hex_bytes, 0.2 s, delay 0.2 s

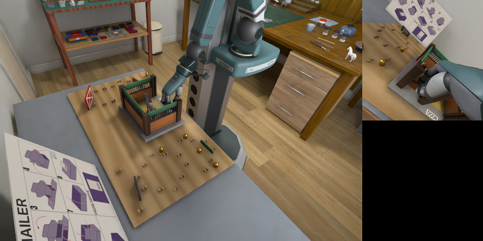R -4 577 670, 1 100 -2, -82 0 -57, 0, tips 15 40 124, 24 55 126, 6 56 125. Base. Camera 653, 4 70 71, 100 -6 0

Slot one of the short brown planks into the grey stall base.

802800852800800800FFF7FC7DB81280880F80680380F807800800800
